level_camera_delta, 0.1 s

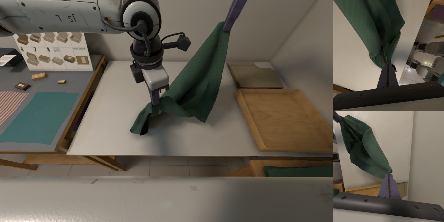R 204 175 461, 1 96 28, 16 -28 95, 4. L -41 336 273, 0 100 9, 42 8 -90, 2. Base. Head 0 56. Camera 1361, 0 83 56, 100 0 0

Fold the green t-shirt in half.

R506490499502498500496 L481469512503489499498 E500499
